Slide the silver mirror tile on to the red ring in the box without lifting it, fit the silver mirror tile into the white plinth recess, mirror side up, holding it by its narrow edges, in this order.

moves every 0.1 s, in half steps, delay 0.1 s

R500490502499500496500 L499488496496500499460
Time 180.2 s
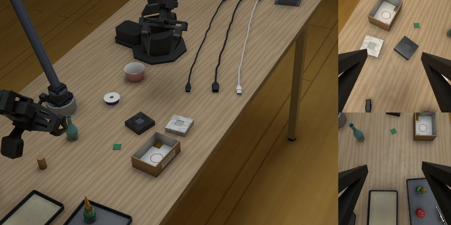C541 R410736518534576555588495453066 L474751610482578439402493519066

L497490482496502499460
L493492457496508499460
L487504425496514501460
L481516400498522502460
L478530384501524504462
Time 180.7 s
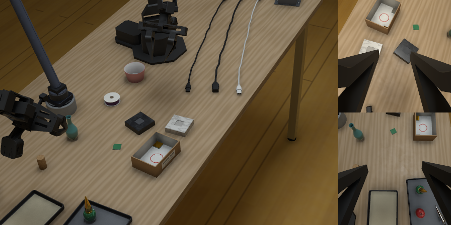C541 R410736518534576555588495453066 L473753604480578441403493524034

L475536378503526504500
L475538377505526503500
L473538377505526503500
L474538375505526505500
L475540377505526505500
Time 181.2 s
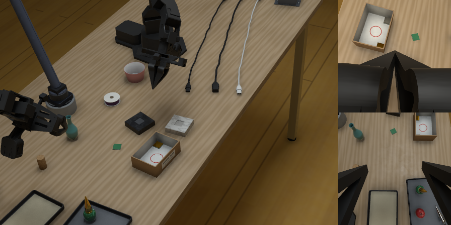C541 R410736518534576555588495453066 L469765579467581451410489542000

L475542378505528503500
L474546385503528504500
L476550395503526504500
L477552413503524504500
L482546432503520504500
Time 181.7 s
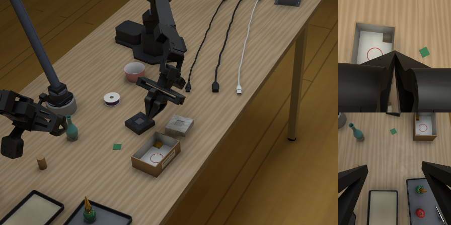C541 R410736518534576555588495453066 L465778557457582462419484557000

L486538452500516502500
L490526465498512502500
L491516473496510501500
L493504481496506501500
L494494487496504501500
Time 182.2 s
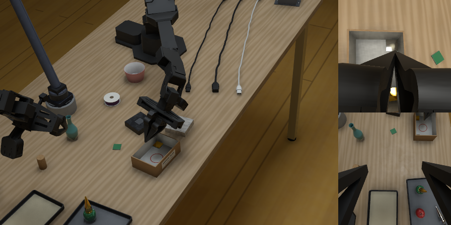C541 R410736518534576555588495453066 L463787551454583468424482563000

hold
hold
L496482490
L492490487496500501500
L487502482
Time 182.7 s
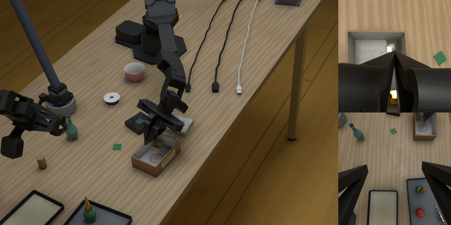C541 R410736518534576555588495453066 L463788550453583469425481563000

L480516477498500500500
L476524476498500500500
L478526477498500500500
L483522483498500500500
L490518488498500500500
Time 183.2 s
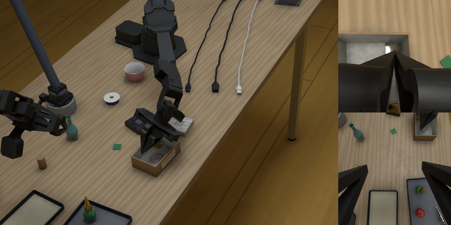C541 R410736518534576555588495453066 L460796548453583471425479563000

L495514493498498500500
L499504494
hold
L497492496
hold
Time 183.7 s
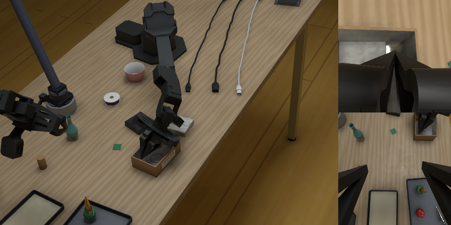C541 R410736518534576555588495453066 L459800548453583471425479562000

L495488495
L489488486496502503500
L484486478495502505500
L482488477
L482488481495502505500
L486498488
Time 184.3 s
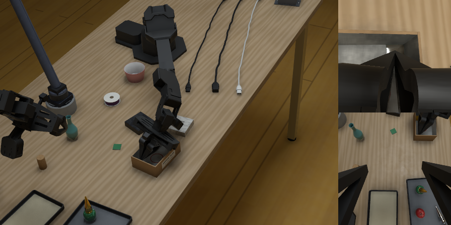C541 R410736518534576555588495453066 L458801546452583471425478563000

L491504495498502502500
L495502497498500502500
L497500496
L510500500500498502500
L525500504503498504500
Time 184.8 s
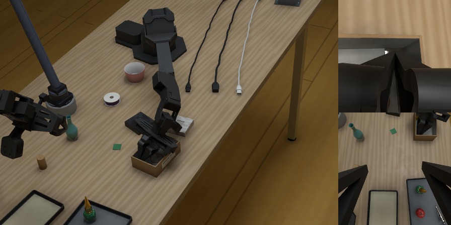C541 R410736518534576555588495453066 L457803545450582472426477563000

L540500507503498506500
L553500511505496505500
L563500513505496505500
L572502518509494507500
L572502520516482509500
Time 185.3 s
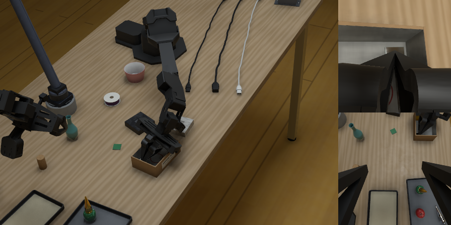C541 R410736518534576555588495453066 L460803547447581473427473562000

L570502520524470512500
L566502519526464512500
L558500516524470508500
L549490512510482500500
L548478506499492494500
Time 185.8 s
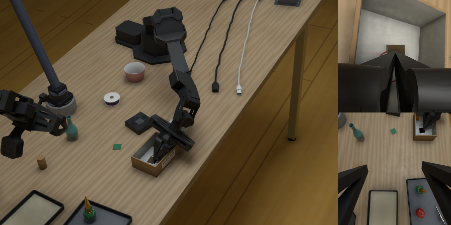C541 R410736518534576555588495453066 L468803550444579476421459546000

L545476502494496491500
hold
hold
hold
hold
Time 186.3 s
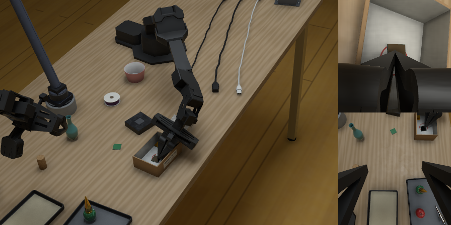C541 R410736518534576555588495453066 L471803551446581476420459544000

L523488502498500498500
L519496507498504500500
L524488510496508499500
L528476509493510497500
L525474506493508497500
hold
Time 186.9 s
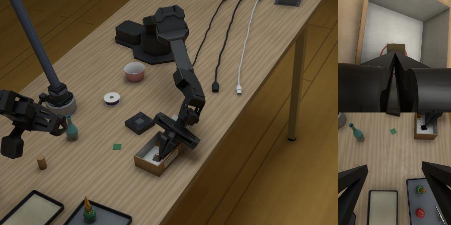C541 R410736518534576555588495453066 L472803552445581477422460548000

L516474499
hold
hold
L516488501495504497500
L517496507495510497500
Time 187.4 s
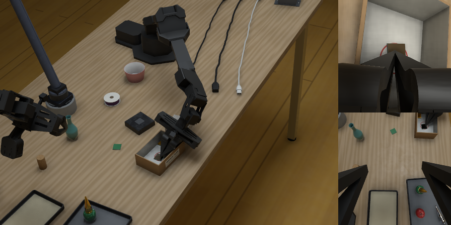C541 R410736518534576555588495453066 L473803553445581478423461550000

L519486507491514495500
L523474506489514496500
L523472504489510496500
hold
hold
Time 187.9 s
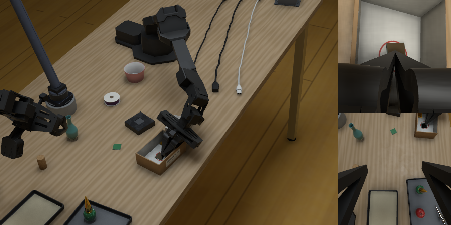C541 R410736518534576555588495453066 L474803554444580480427464559000

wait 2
L514448489491498497500
L511430484489498496500
L507428485488496490500
L500434486487494482500
L494438489487492474500
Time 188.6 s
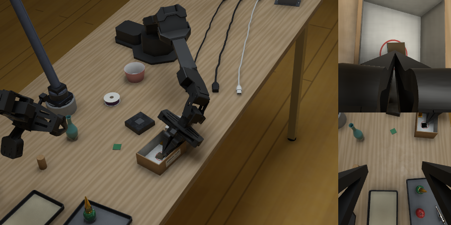C541 R410736518534576555588495453066 L475801554446582479426466558000

L488444490488490468500
L488446490488490464500
L492446489487488462500
L498448488488490466500
L500452488489490469500
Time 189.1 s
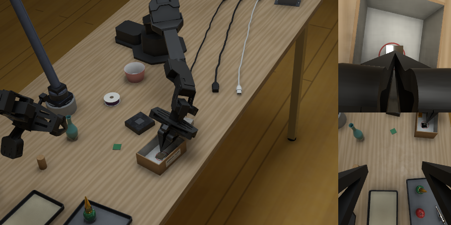C541 R410736518534576555588495453066 L474799554464590475418482553000

L500456488488494478500
L500458486489496484500
hold
hold
hold
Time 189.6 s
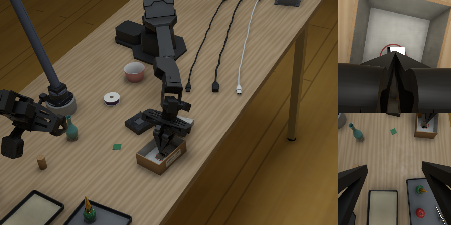C541 R410736518534576555588495453066 L473800553479594474414494550000

L501476492491500497500
L499498496496502499500
L500506498498502498500
L500508498
L500512498
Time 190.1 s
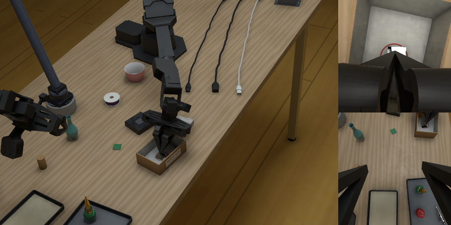C541 R410736518534576555588495453066 L473801553479594473414495550000

L500510498498500498500
L500506498
L500502498498502498500
L507502503498508500500
L515502506498514502500
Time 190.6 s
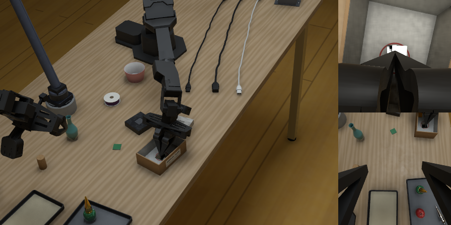C541 R410736518534576555588495453066 L474803553480594473414496551000

L521502506496518503500
L526502508496516503500
L527502505
hold
hold
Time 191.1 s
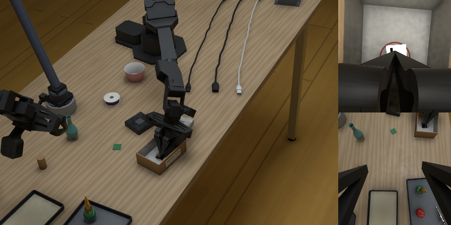C541 R410736518534576555588495453066 L474803554475593473421497561000

L523502506502498500500
hold
L523502504
L525502502500496500500
L526502498496496503500
hold
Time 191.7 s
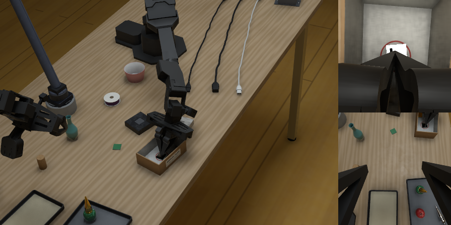C541 R410736518534576555588495453066 L474803554474593473421496561000

L526496496
L517466493494496499500
L510436488489498496500
L506422485491494493500
L502410486491490493500
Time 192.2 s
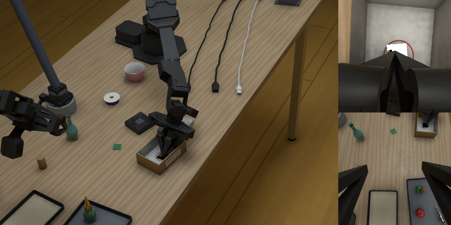C541 R410736518534576555588495453066 L475803554474592472420496560000

L495404485491486493500
L492410487491486493500
L493430493493488493500
L496448501493490493500
L498458502
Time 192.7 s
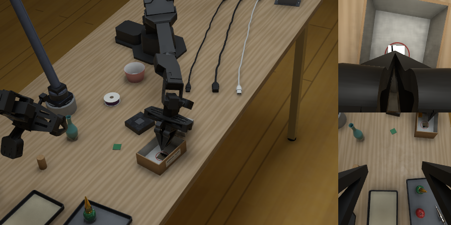C541 R410736518534576555588495453066 L475797553480594471415498552000

L500460498
hold
hold
L501476494494500499530
L501498496498498498500
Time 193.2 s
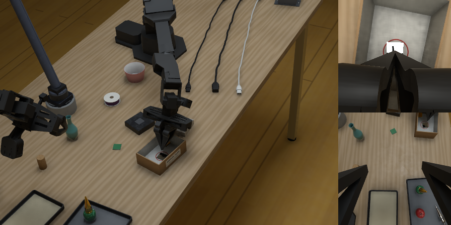C541 R410736518534576555588495453066 L475798555482594472414499551000

L499510496498498500500
L497518496
L495522497
L495514495
L495508495
